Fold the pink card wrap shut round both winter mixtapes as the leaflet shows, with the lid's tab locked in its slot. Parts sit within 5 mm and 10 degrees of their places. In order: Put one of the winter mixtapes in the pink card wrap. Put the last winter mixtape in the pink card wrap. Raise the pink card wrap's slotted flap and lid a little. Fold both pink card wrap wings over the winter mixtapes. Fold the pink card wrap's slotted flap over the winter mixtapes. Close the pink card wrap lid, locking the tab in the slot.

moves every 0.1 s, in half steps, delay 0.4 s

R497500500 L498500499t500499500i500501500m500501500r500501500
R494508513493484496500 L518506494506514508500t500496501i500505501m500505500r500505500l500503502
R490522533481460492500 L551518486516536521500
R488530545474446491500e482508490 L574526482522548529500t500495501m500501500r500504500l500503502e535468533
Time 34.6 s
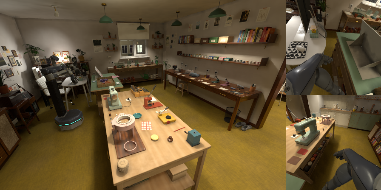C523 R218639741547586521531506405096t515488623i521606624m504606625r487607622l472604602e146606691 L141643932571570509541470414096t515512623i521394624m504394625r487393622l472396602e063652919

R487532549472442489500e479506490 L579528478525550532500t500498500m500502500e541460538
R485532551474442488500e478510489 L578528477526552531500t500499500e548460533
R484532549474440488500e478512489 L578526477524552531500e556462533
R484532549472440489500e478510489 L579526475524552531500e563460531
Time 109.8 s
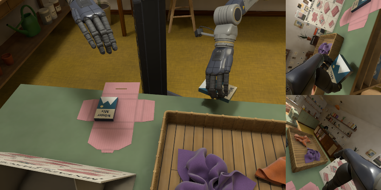C544 R463585391521591463545458421096t515488623i521606624m504606625r487607622l472604602e378534475 L543641403526594477566500575065t515492625i521412625m504412625r487417622l473416609e606592484

L382500492500550502500e447468421
L383500482500554502500e438456416
L384502478500556502500
L385502472498556502500
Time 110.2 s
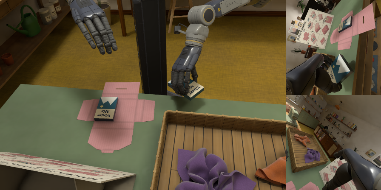C544 R463586391521591463545458421096t515488623i521606624m504606625r487607622l472604602e378534475 L516642407520594472583499556065t515492625i521412625m504412625r487417622l473416609e596591470

L393504472498554502500
L407510476499548504500t499483499r501500500
L440526485499530504500
L476542496
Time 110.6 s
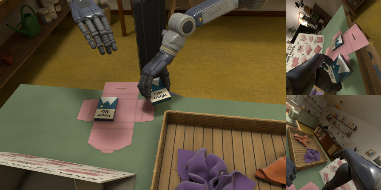C544 R463586391521591463545458421096t515488623i521606624m504606625r487607622l472604602e378534475 L489643403507594467598499518065t515492625i521412625m504412625r487417622l473416609e579581452

L498530500
hold
hold
L502498502
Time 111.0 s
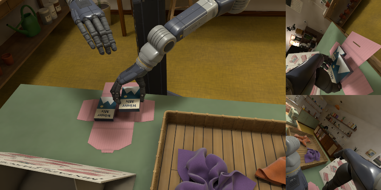C544 R463586391521591463545458421096t515488623i521606624m504606625r487607622l472604602e378534475 L471648398497594467599499489065t515492625i521412625m504412625r488417622l473416609e563584449

hold
Lt501483499
L504496503
hold
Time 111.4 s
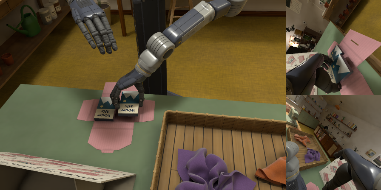C544 R463585391521591463545458421096t515488623i521606624m504606625r487607622l472604602e378534475 L471651398496594466599500489065t514492625i521412625m504412625r488417622l473416609e563584449

hold
hold
hold
L504516503
